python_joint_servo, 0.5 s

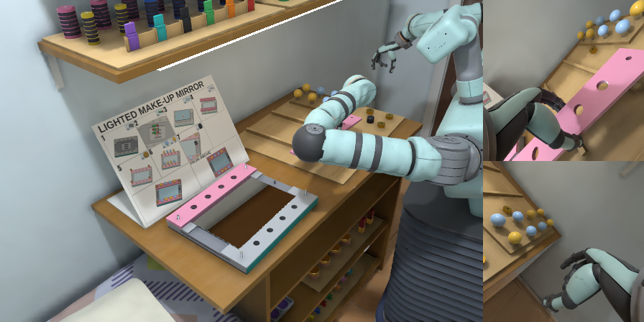R joints 62 136 -45 124 120 -48 41, 467 -427 137, 0 1 -100, 100 -9 0, 34, tips 15 6 105, 18 73 105, 4 32 88. L joints 107 54 -66 128 99 -110 121, 490 42 84, 0 0 -100, -98 19 0, 53, tips 13 -6 104, 18 -71 105, 3 -72 105. Torso joints 96. Base. Camera 84 1130 754, 47 -68 -56, -84 -54 -5
right.servo_j([1.086, 2.373, -0.788, 2.156, 2.094, -0.838, 0.715])
right.gripper.move(0.034)
right.move_thumb(0.015, 0.006, 0.105)
right.move_index(0.018, 0.073, 0.105)
right.move_middle(0.004, 0.032, 0.088)
left.servo_j([1.863, 0.951, -1.146, 2.241, 1.736, -1.920, 2.120])
left.gripper.move(0.053)
left.move_thumb(0.013, -0.006, 0.104)
left.move_index(0.018, -0.071, 0.105)
left.move_middle(0.003, -0.072, 0.105)
torso.move(0.096)
base.move(0.000, 0.000, 0.000)

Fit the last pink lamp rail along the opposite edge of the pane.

right.servo_j([1.086, 2.373, -0.790, 2.155, 2.093, -0.837, 0.713])
right.move_thumb(0.015, 0.006, 0.104)
right.move_index(0.017, 0.072, 0.105)
right.move_middle(0.005, 0.031, 0.089)
left.servo_j([1.476, 1.485, -0.813, 2.379, 1.729, -1.529, 1.434])
left.gripper.move(0.039)
left.move_thumb(0.014, -0.023, 0.103)
left.move_index(0.017, -0.060, 0.104)
left.move_middle(0.003, -0.066, 0.104)
